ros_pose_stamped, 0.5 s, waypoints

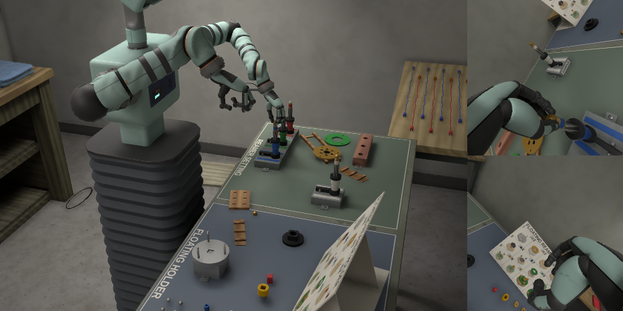R 455 -332 1393, 0 0 -100, 100 0 0, 14, tips 14 21 91, 14 58 92, 5 36 62. L 377 274 1080, -1 1 -100, -93 38 1, 6, tips 14 -31 104, 20 -50 105, 6 -50 105. Base. Camera 888 -1474 1952, -32 81 -49, 94 35 -3
right_pose: {position: {x: 0.4545, y: -0.3315, z: 1.3932}, orientation: {x: 0.707, y: 0.707, z: 0.002, w: 0.001}}
right_gripper: {position: 0.0140}
right_thumb: {thumb_x: 0.0142, thumb_y: 0.0207, thumb_z: 0.0908}
right_index: {index_x: 0.0143, index_y: 0.0581, index_z: 0.0920}
right_middle: {middle_x: 0.0052, middle_y: 0.0364, middle_z: 0.0620}
left_pose: {position: {x: 0.3773, y: 0.2735, z: 1.0796}, orientation: {x: 0.557, y: -0.830, z: -0.006, w: 0.002}}
left_gripper: {position: 0.0064}
left_thumb: {thumb_x: 0.0136, thumb_y: -0.0310, thumb_z: 0.1043}
left_index: {index_x: 0.0200, index_y: -0.0497, index_z: 0.1050}
left_middle: {middle_x: 0.0055, middle_y: -0.0504, middle_z: 0.1055}
base: {forward: 0.0000, left: 0.0000, turn_left: 0.000}

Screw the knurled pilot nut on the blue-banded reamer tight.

right_pose: {position: {x: 0.4559, y: -0.3321, z: 1.3924}, orientation: {x: 0.707, y: 0.707, z: 0.002, w: 0.000}}
right_gripper: {position: 0.0145}
right_thumb: {thumb_x: 0.0143, thumb_y: 0.0199, thumb_z: 0.0906}
right_index: {index_x: 0.0143, index_y: 0.0582, index_z: 0.0919}
right_middle: {middle_x: 0.0052, middle_y: 0.0364, middle_z: 0.0621}
left_pose: {position: {x: 0.3804, y: 0.2732, z: 1.0807}, orientation: {x: 0.107, y: -0.994, z: -0.004, w: 0.003}}
left_gripper: {position: 0.0000}
left_thumb: {thumb_x: 0.0139, thumb_y: -0.0447, thumb_z: 0.0991}
left_index: {index_x: 0.0188, index_y: -0.0439, index_z: 0.1029}
left_middle: {middle_x: 0.0045, middle_y: -0.0434, middle_z: 0.1015}
base: {forward: 0.0000, left: 0.0002, turn_left: 0.001}
